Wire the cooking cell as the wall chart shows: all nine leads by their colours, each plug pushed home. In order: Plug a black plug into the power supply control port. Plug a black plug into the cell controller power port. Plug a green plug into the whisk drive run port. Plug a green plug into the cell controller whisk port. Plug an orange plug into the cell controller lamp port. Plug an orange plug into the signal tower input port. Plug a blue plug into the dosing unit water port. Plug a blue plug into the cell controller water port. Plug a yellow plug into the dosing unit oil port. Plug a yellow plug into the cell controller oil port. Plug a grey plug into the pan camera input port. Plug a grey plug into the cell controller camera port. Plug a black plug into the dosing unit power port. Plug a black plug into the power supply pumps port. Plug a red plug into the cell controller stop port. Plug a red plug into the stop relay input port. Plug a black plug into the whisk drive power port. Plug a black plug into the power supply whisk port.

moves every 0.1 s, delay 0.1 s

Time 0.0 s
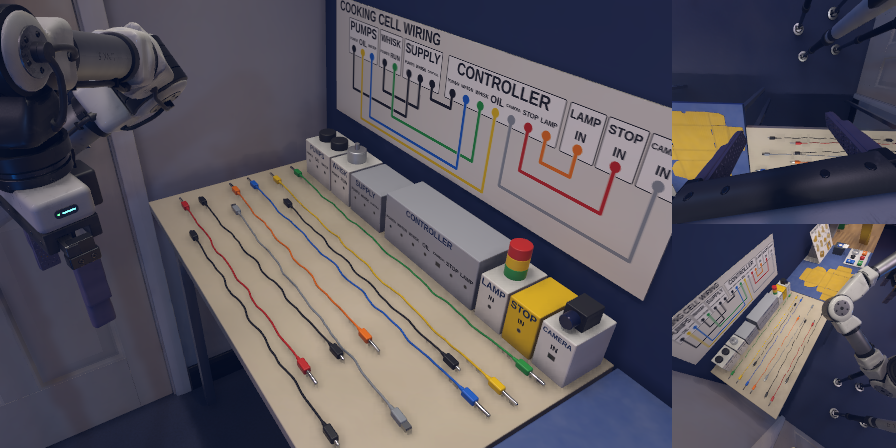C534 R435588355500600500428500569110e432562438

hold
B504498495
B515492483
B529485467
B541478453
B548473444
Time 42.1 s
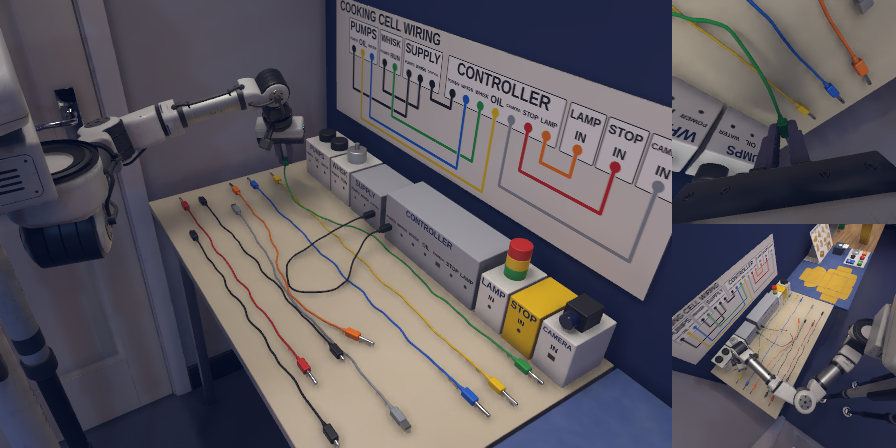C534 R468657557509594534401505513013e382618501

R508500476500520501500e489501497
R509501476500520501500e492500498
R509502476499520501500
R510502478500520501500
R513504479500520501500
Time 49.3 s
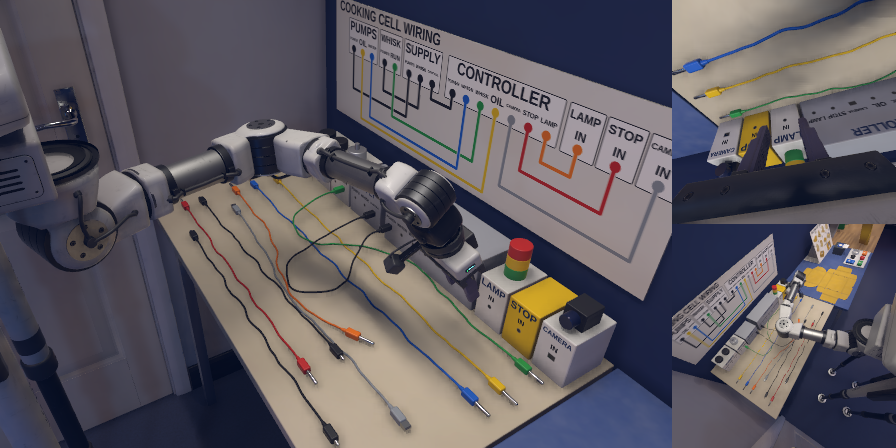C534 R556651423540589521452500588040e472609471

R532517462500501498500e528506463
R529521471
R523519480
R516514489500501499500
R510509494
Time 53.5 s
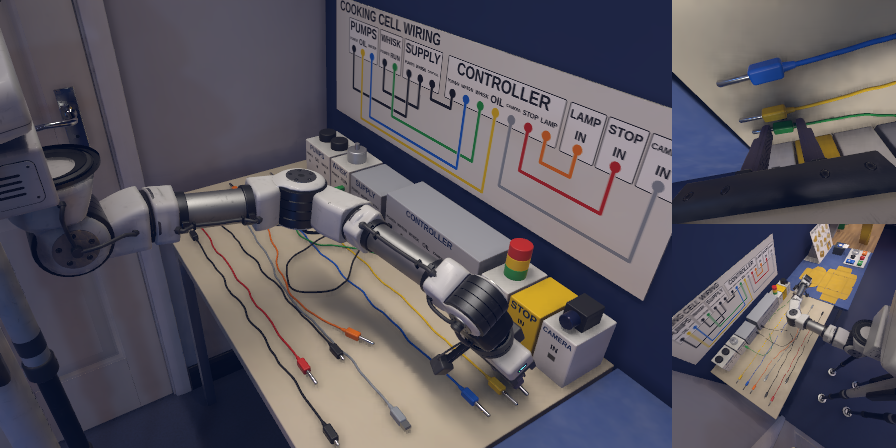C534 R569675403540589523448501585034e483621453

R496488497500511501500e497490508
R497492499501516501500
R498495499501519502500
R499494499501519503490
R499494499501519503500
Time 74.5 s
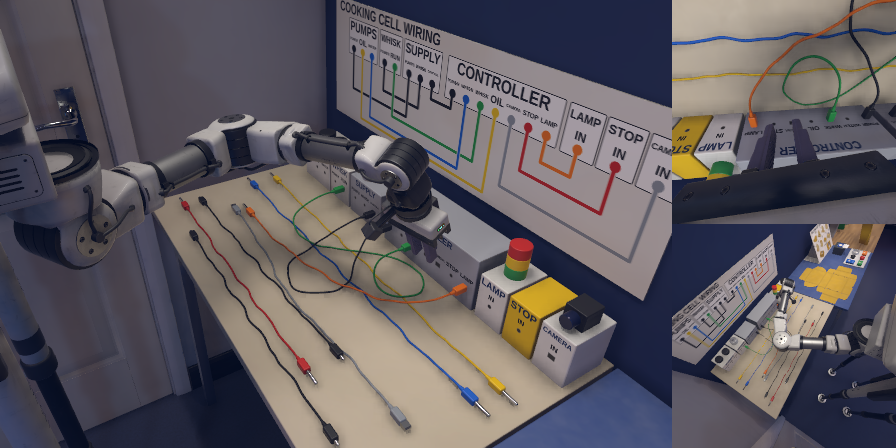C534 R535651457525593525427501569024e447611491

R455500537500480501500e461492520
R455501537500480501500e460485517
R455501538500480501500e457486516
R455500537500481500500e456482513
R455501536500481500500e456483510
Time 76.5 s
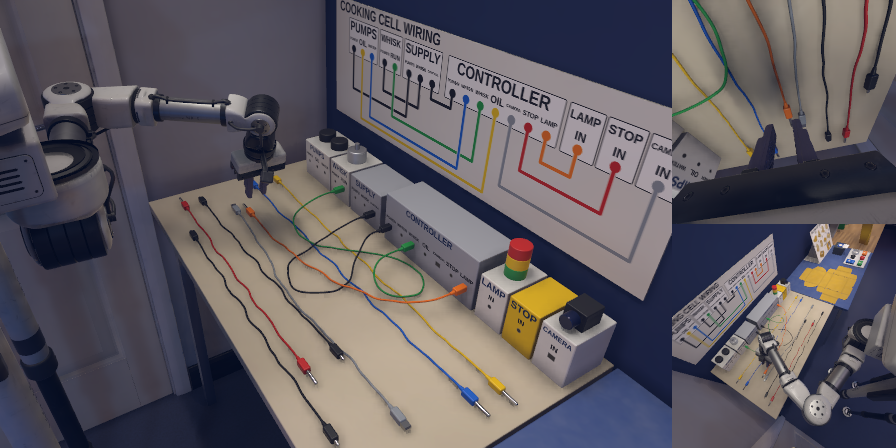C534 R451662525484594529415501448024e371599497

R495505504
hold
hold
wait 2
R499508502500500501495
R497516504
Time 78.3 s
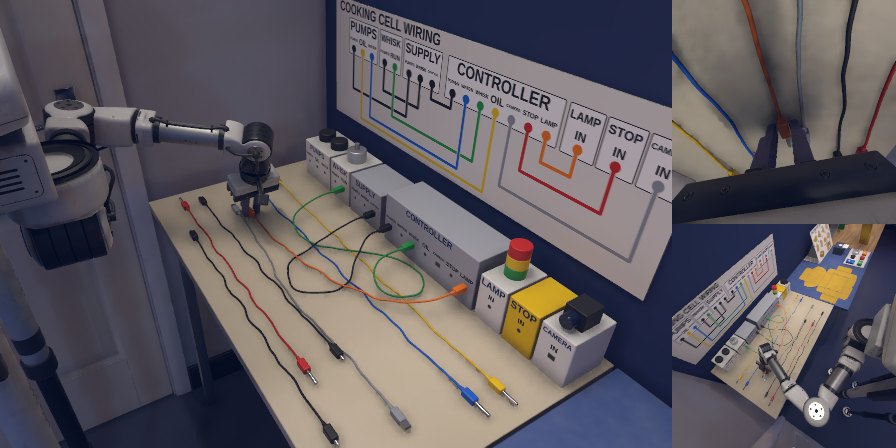C534 R447678530483594529415501447019e370607497

hold
hold
hold
hold
R501494498500501500500
R504482495500502500500
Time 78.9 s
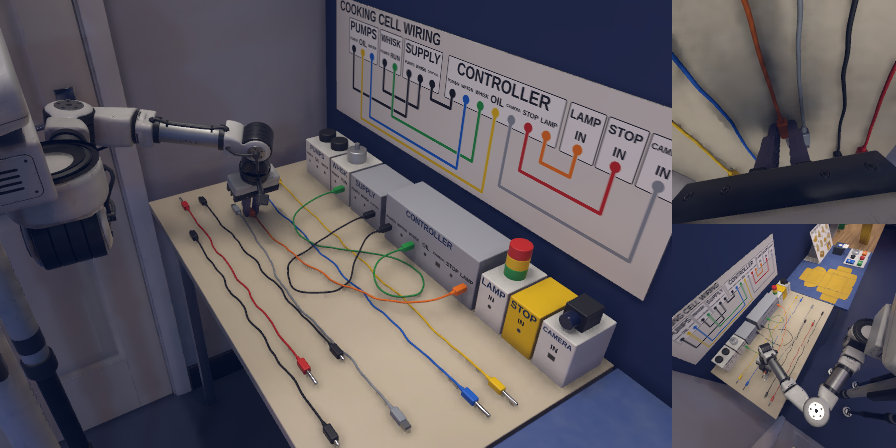C534 R447677530483594529415501447013e370607497

R509468490500506500500
R515458483500512500500e505477500
R523461474500516500500e509476501
R531473466500517500500e518482504
R537487460500517500500e525492507
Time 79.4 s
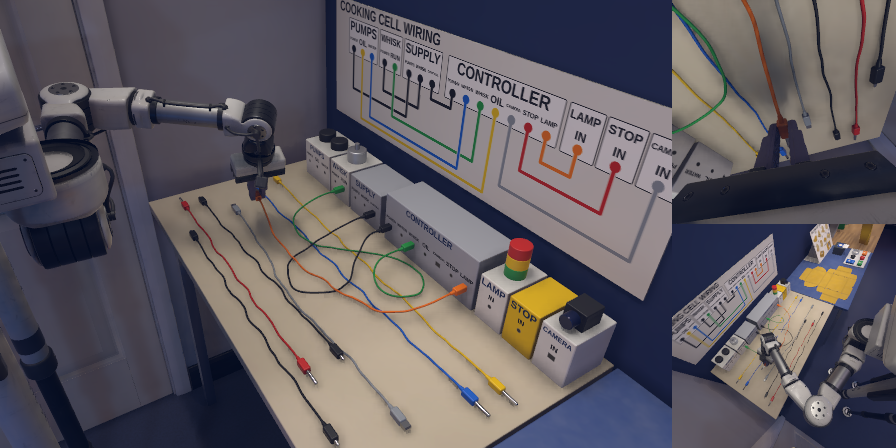C534 R456660519490594532406501466013e373597498

R539495457499516500500e531499509
R539499456499516500500e534500509
R539501456500517500500e537500508
R539501457500517500500e541499506
R539500457500517500500e541500505
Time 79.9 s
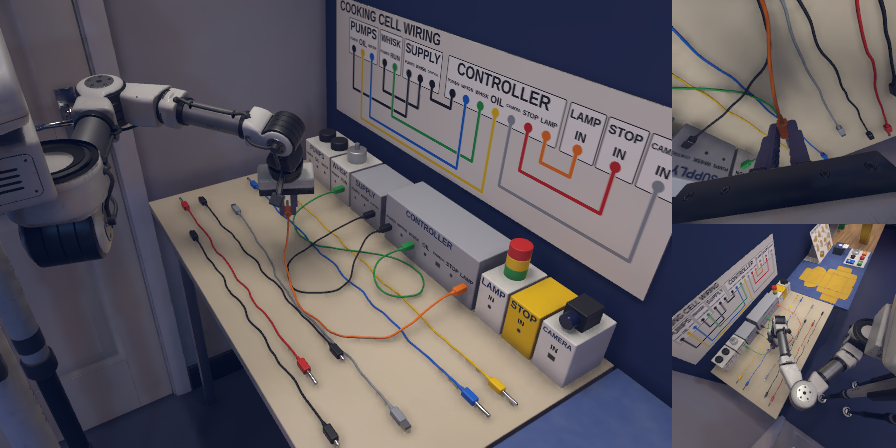C534 R477658496499594534400501496013e392596502

R539500456500517500500e544500503
R539500456500517500500e545501501
R540500456499517500500e547501498
R540500456499517499500e547501495
R540500456500517499500e548500492
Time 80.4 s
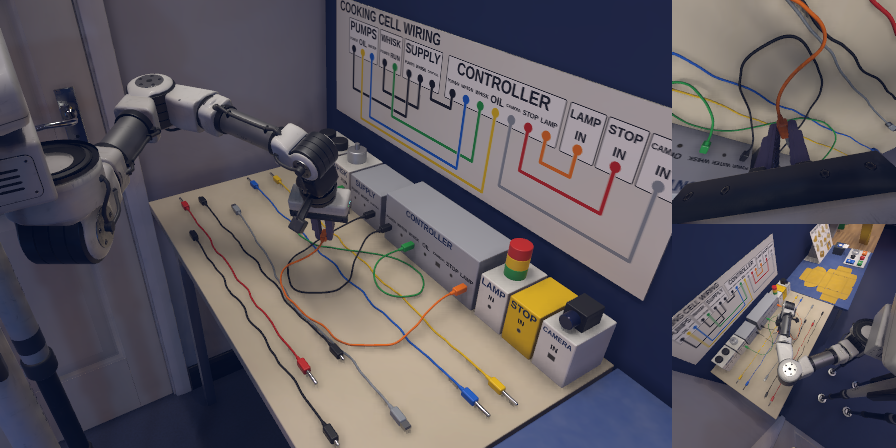C534 R497658473509594532404501526013e416597502

R539500456500517500500e549501489
R539500456500517500500e547501487
R540500456500517499500e545502485
R540500456500517499500e545504482
R540500455500518500500e544502479
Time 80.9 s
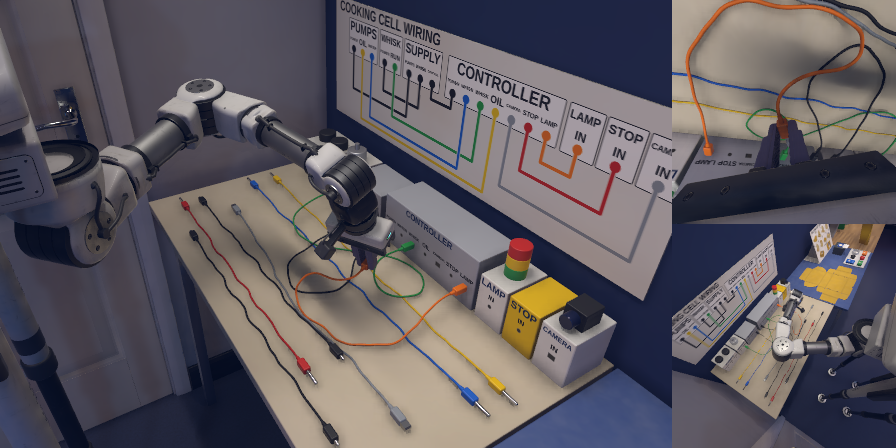C534 R518658450519594528416501554013e441597494

R540501456500518500500e542503477
R541501457499517500500e540503475
R544505464499517499500e536506475
R548512474500517499500e532511476
R547517486500515499500e525513480
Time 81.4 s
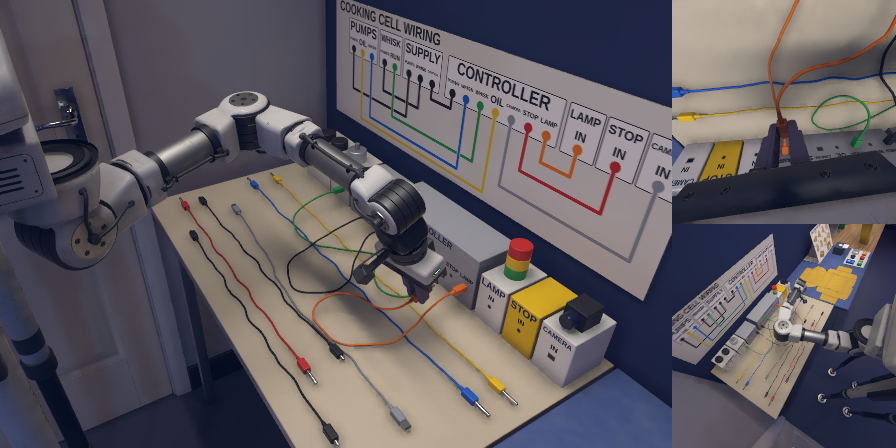C534 R541661430527594521437500578013e461600481

R540518495500513499500e518513485
R529515501499509499500e509510492
R518510503
R510505503
R505501501
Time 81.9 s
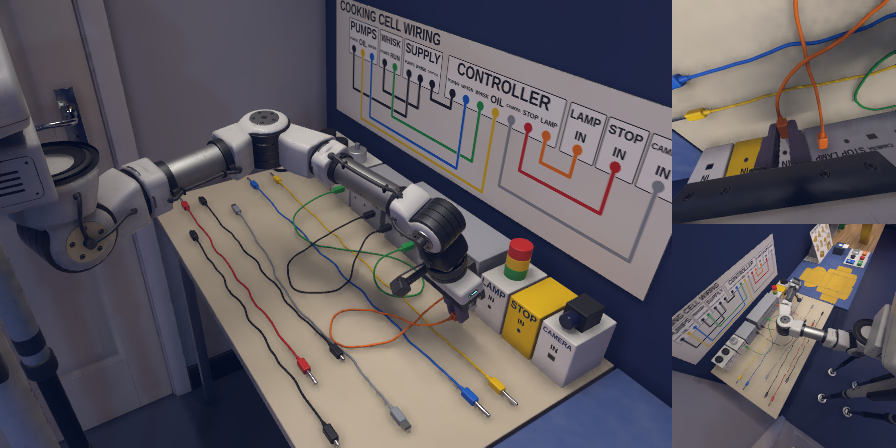C534 R554668430530594517448501585013e467604476

hold
hold
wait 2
R504501498
R508501496
R510501498
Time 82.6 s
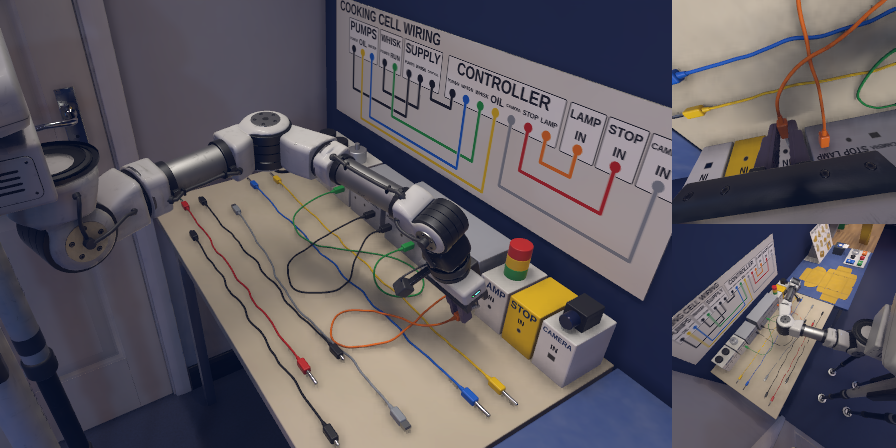C534 R556668429530594517448501585013e469605474

R509500501
R507499503
R506499504
R508500505501500499500
R510501506
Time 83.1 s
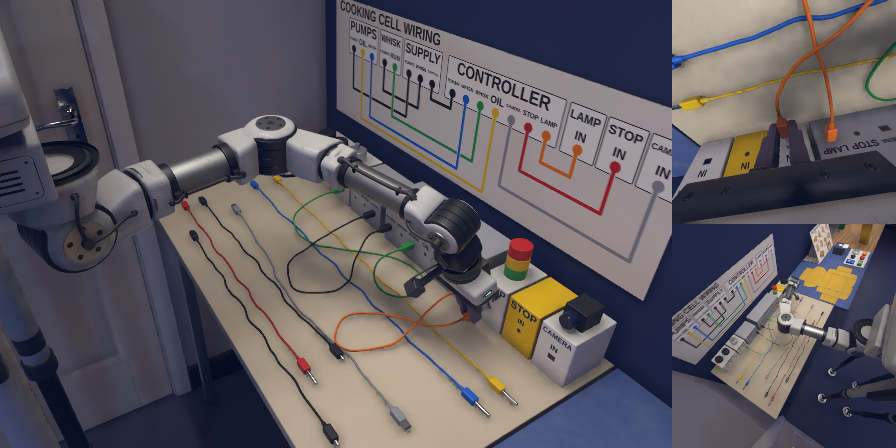C534 R560668430530594517448501585013e470606473

R512500508501500499500
R511500508
R511500507
R511500507e502497497
R511500507
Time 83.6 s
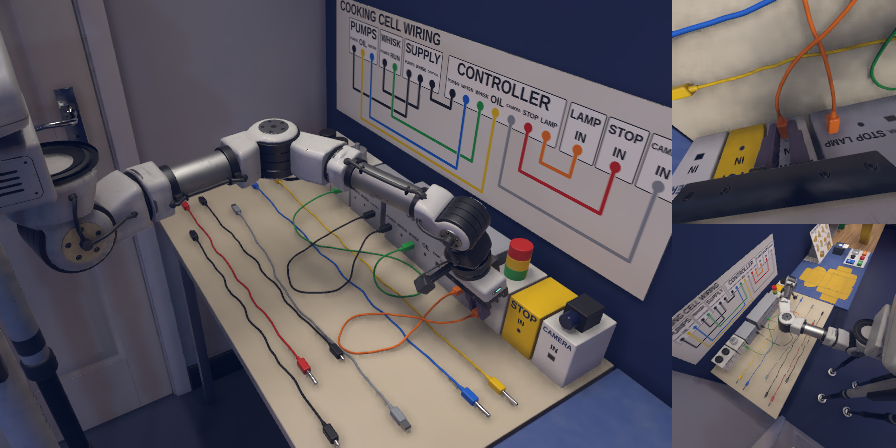C534 R564668433530594517448501585013e472606471

R509500507
hold
R506500505
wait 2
R503500503
R501500501501500498515
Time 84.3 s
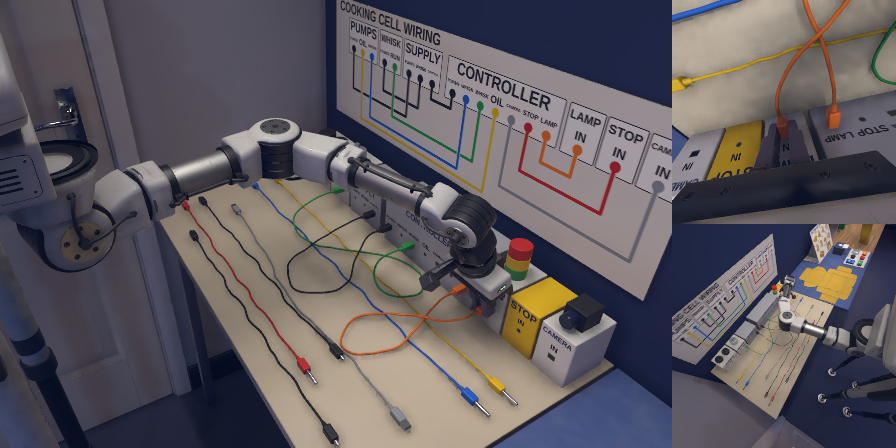C534 R566668434529594517448501585013e472606470

R500500501501500498511
hold
hold
hold
hold
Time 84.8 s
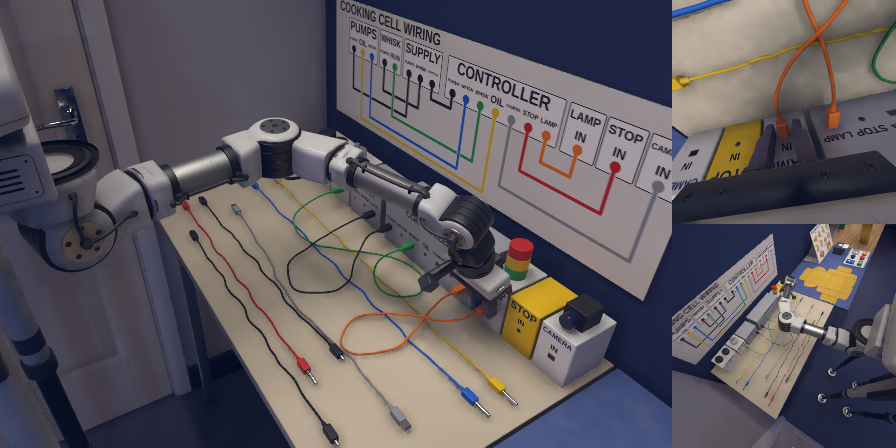C534 R566668434531593518448501585024e472606471

R499498500
R495489499
R489478499500499500500
R479467504500495500500e489480511
R470463511500491500500e481476517
R465470523500488500500e475480522
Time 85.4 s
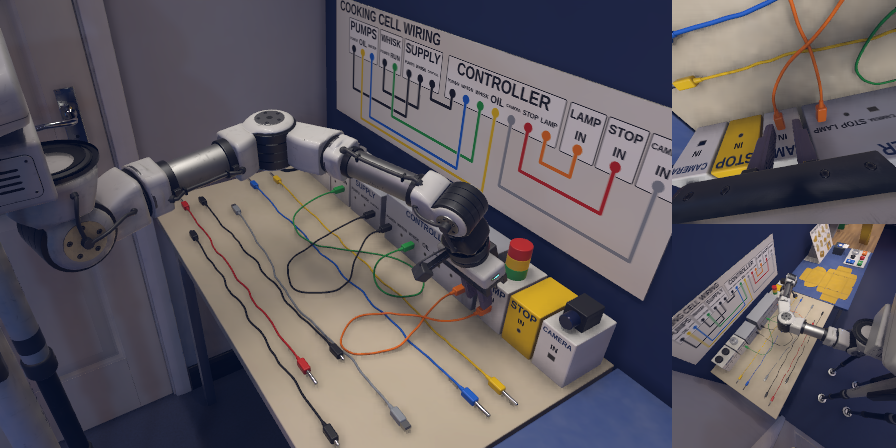C534 R560658435530593519444501583024e467599476

R462484534500486501500e469487526
R461494541499485501500e465493528
R461499544500484501500e465498526
R462501544500484501500e464499524
R463501544500484501500e463498522
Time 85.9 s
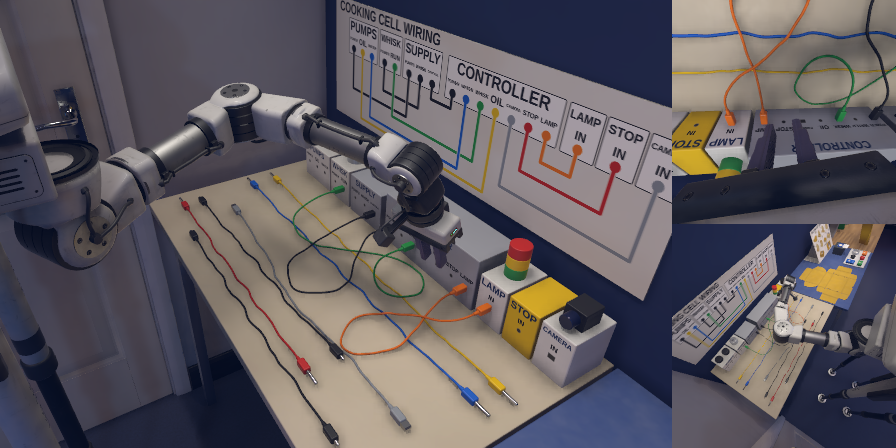C534 R540651453524593526425501566024e449595489

R462500544500485500500e461497520
R462500544500485500500e461499518
R462500544500485501500e460499516
R462500543500485501500e462499513
R462501543500485501500e461498511
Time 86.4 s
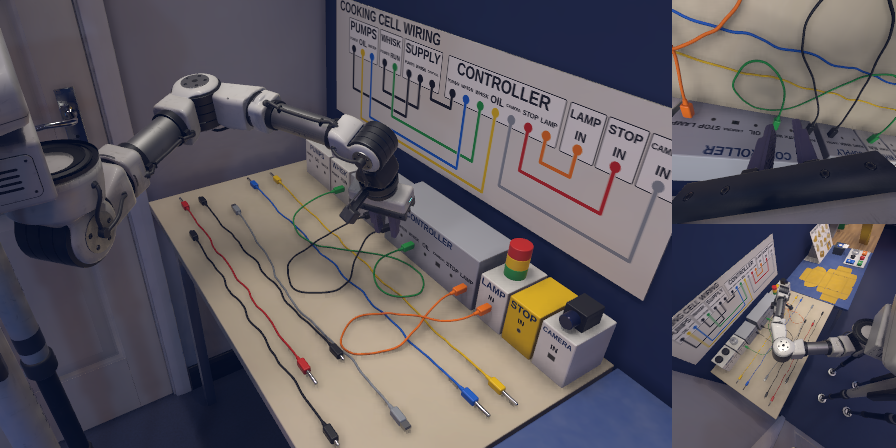C534 R520651476516594531410501543024e428594498

R462501543499484500500e461498509
R462500543500484500500e462499507
R462500543500485500500e463500505
R462500543500485501500e462501504
R462500543500485501500e465500502
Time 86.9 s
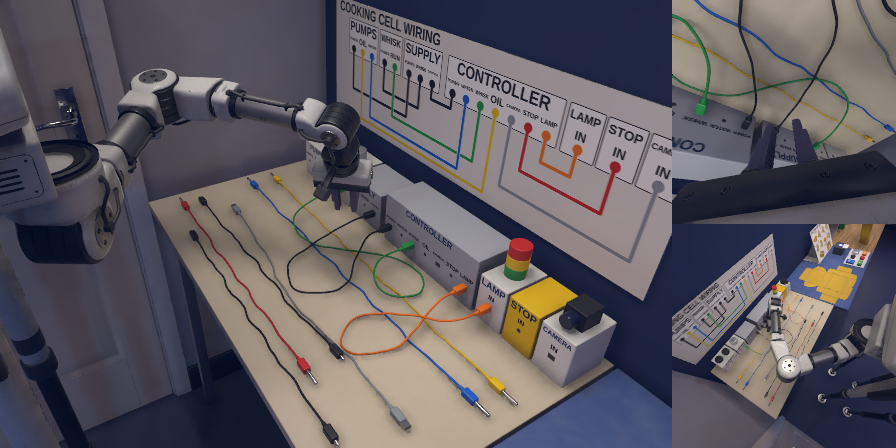C534 R500652499507594534401501517024e408594502

R463500542500485500500e468499500
R463500543500485500500e468500499
R462500543500484500500e470501498
R462500542500484500500e471500497
R462500542500485500500e475501497
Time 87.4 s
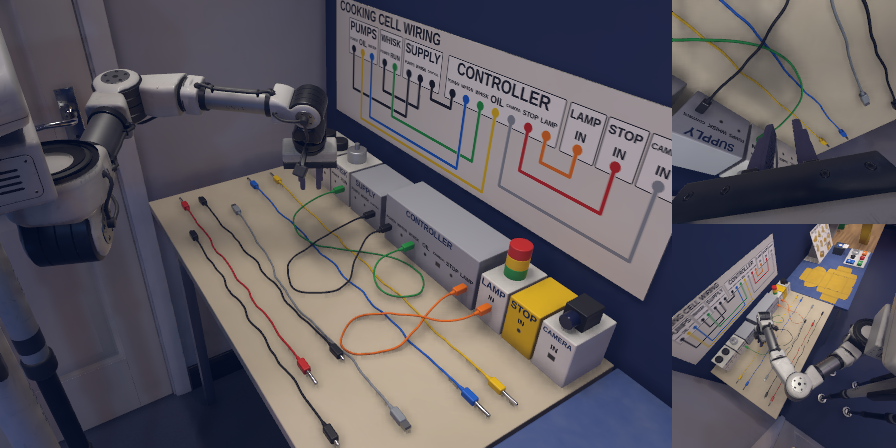C534 R480652521497594534401501489024e391594502

R463499542500485500500e478502497
R463501542500485500500e481503497
R463503542500485500500e484503497
R463509541500485500500e485504497
R465515539500485500500e488508498
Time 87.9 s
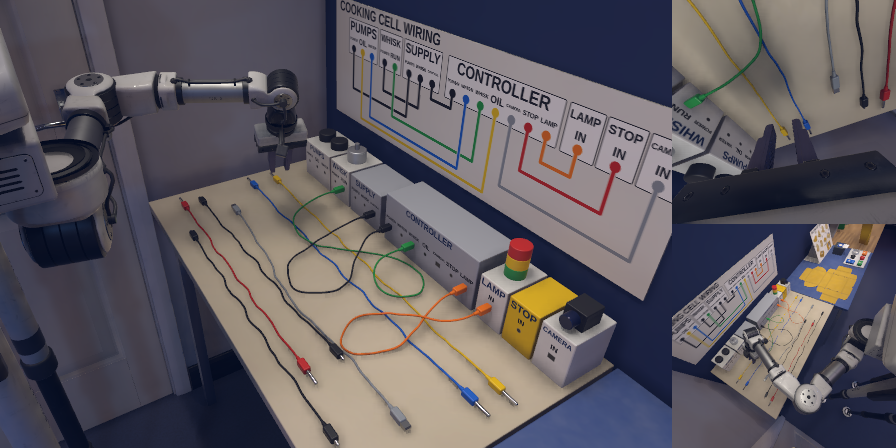C534 R461652543488594531407501462024e381596500

R472519532501487500500e492510499
R479518524501490500500
R486514515
R492509509
R497505504500500500500
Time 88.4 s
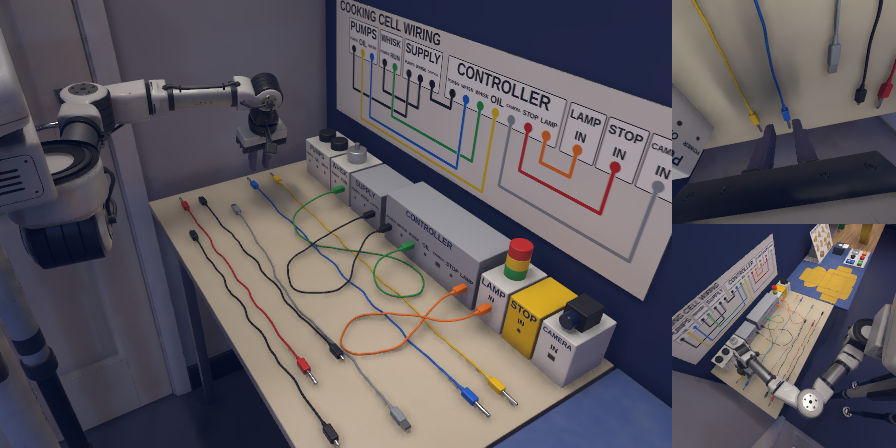C534 R449661556483594529415501447024e378601500

hold
hold
R500500500
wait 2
R498508504
R495517507
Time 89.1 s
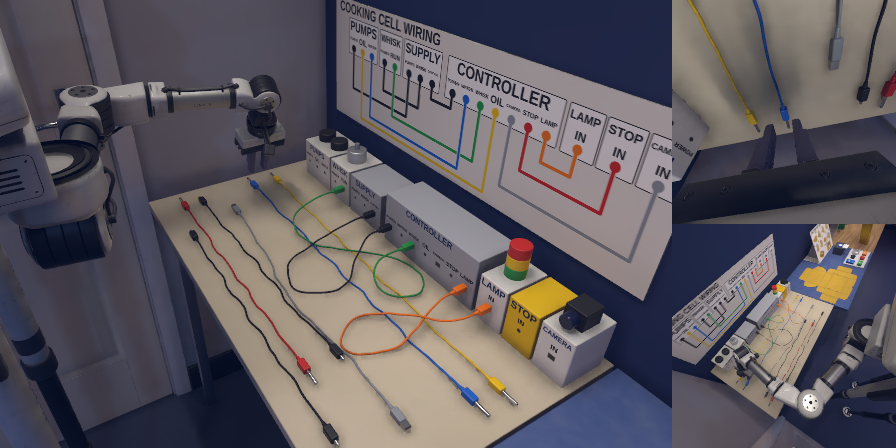C534 R448662557483594529415501447024e378602500

R493525510500499501500
R493527511e502510501
R495525510
R496520507
R497514504
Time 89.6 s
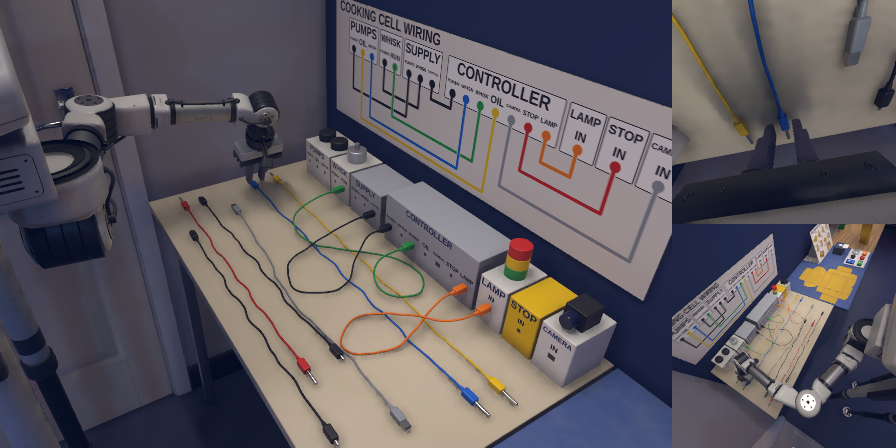C534 R445674562482594529416500446024e379608500

R498509503
R499504502
hold
hold
R500500500500500500476
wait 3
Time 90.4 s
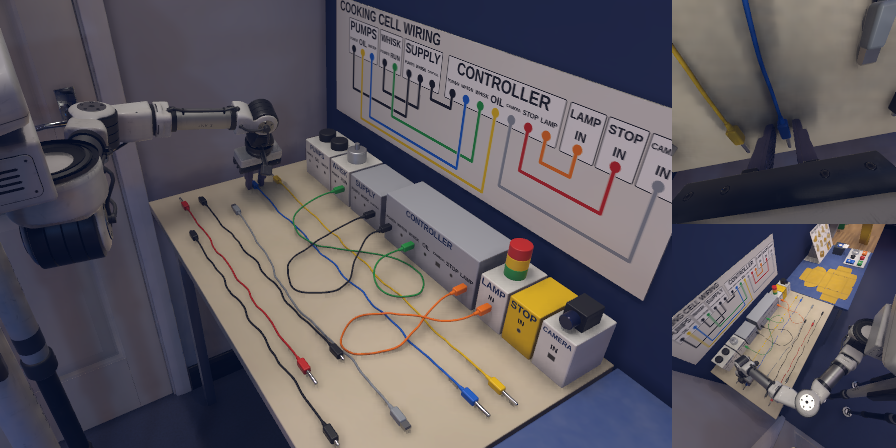C534 R444678563482594529416500446024e379609500

hold
hold
hold
hold
R501495499500501500500
R504487498500503500500
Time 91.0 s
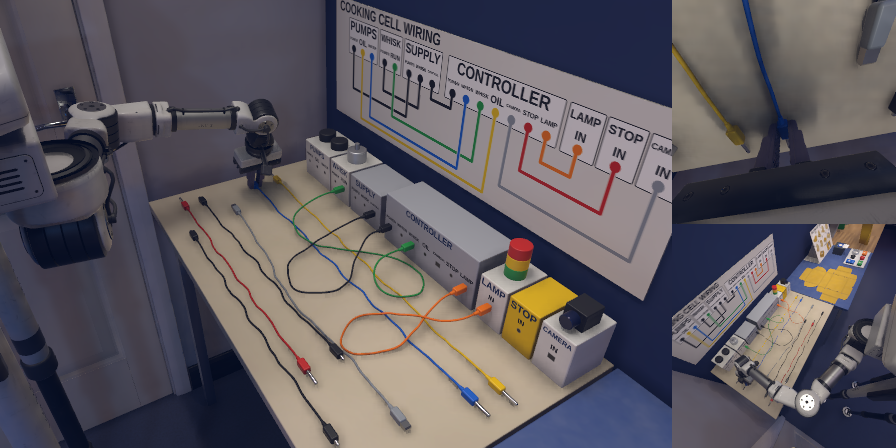C534 R445677563482594529415500447013e379609500

R505481497500508500500
R505481496500514500500
R505482496500518500500e489487496
R506482497500520500500
R506483496499520500500
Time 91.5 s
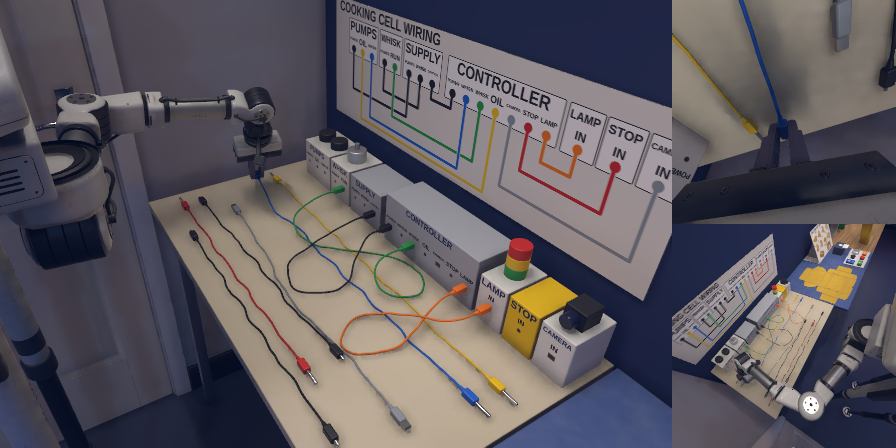C534 R447668561490594533405500469013e375603499

R507484495499520500500
R508485495500520500500
R510485494500520500500e493492497
R511488492500520500500e493494497
R513492491500520500500e495498498
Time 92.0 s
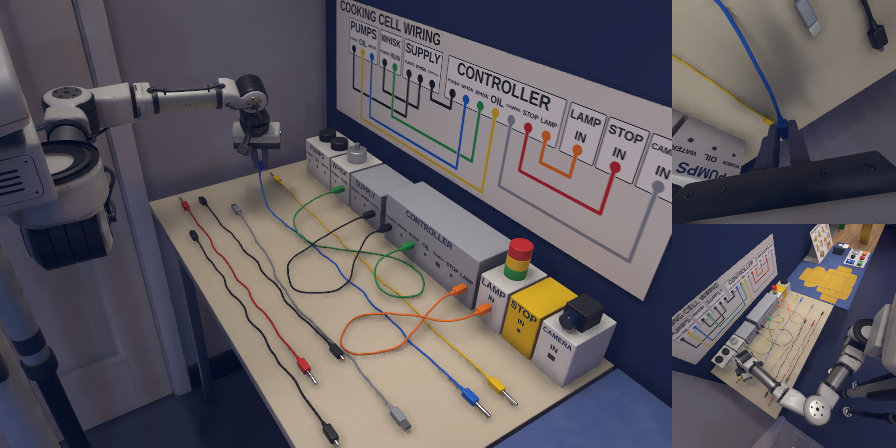C534 R452659558502594534400500506013e371600497

R515497491500520500500e497502499
R517500492500520500500e500501500
R517503494500520500500
R518505496499520500500
R518506498499520499500
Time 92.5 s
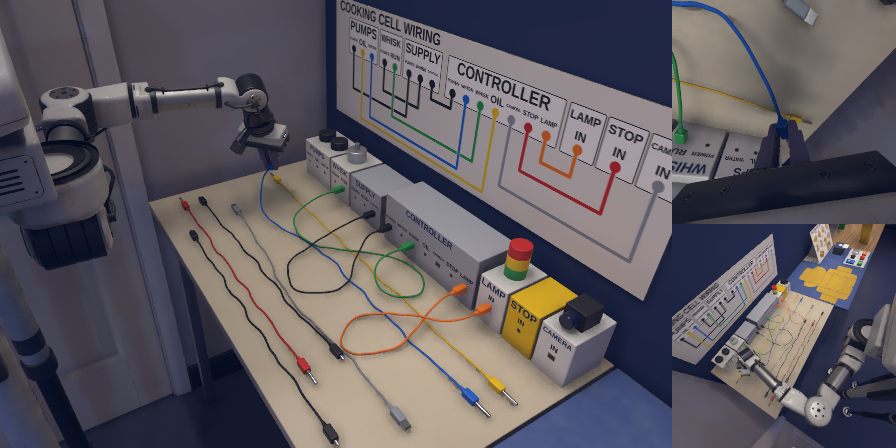C534 R461660555514594531409500541013e371602498

R518507500500520499500
R517507501501520500500
R517508502500520500500e508507503
R517508503500520500500
R517508503500520500500
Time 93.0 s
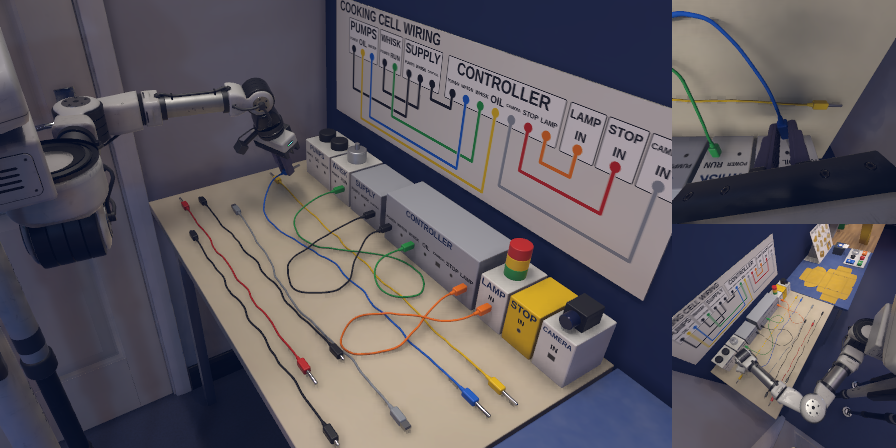C534 R470663555525594524429500571013e376607499

R516508503500519500500
R513506503500515499500
R511506503500510499500
R510505503501505500500
R508504502
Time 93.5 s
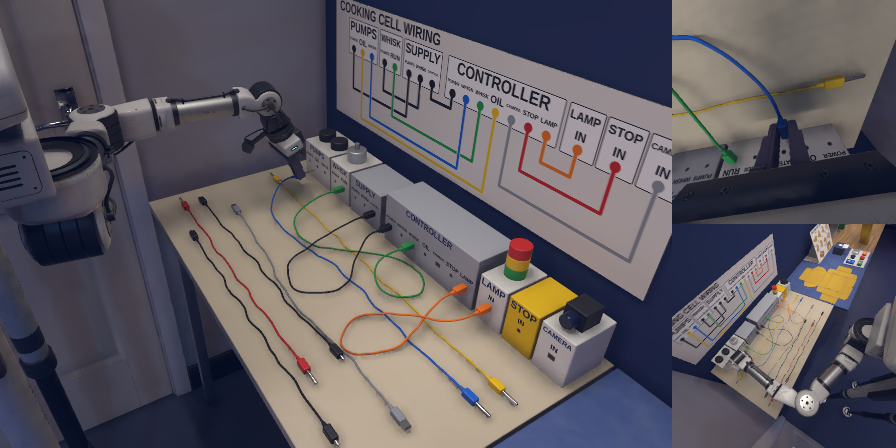C534 R476667557530593518448500585013e381611501

R504502500
R501501500
hold
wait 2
R504500498
R508500496
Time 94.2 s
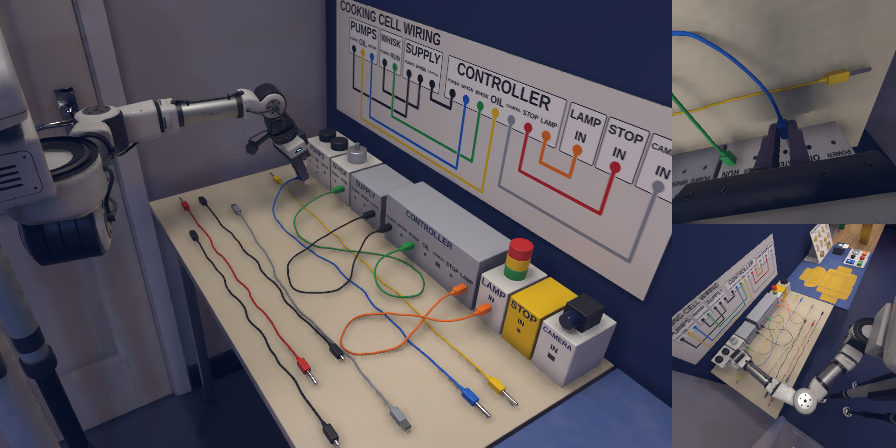C534 R478668557530593519448500585013e383611501

R509501497
R507500500
R507500502
R507500503
R508501504500500499500
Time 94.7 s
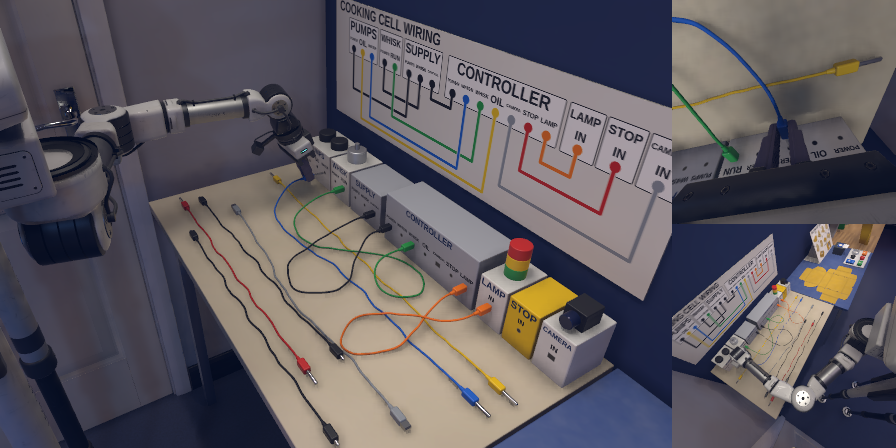C534 R482668557530594519448500585013e386612502

R510500506501500498500
R512500507
R512500507
R511500506
R511500506
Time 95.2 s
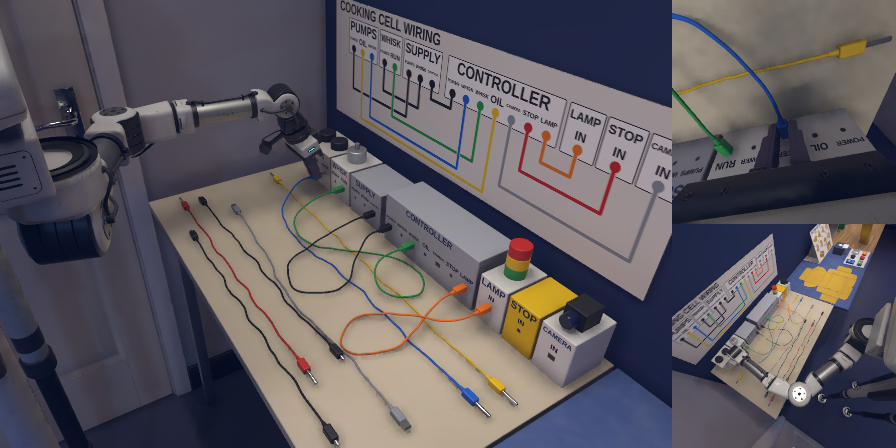C534 R486668559531593519448500585013e392613503

R511500506
R510500505
R507500504e506497501
hold
hold
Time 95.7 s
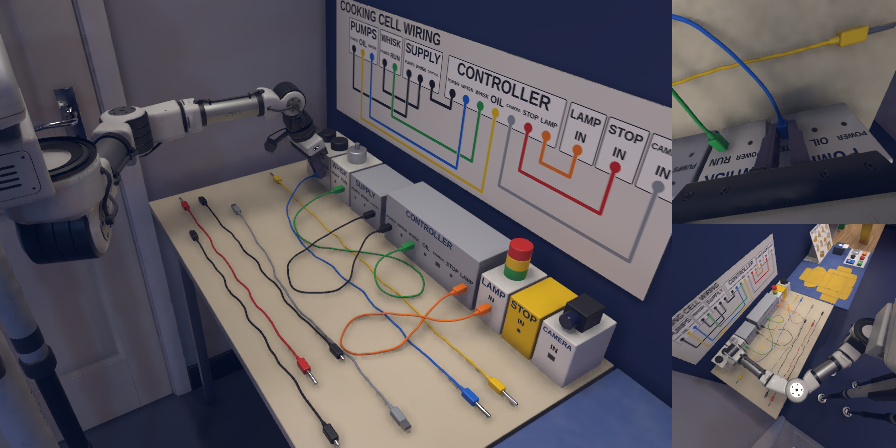C534 R488668561530594518448500585013e394612503

hold
R503500501
R500501500501500498514
R500500499501500499511
hold
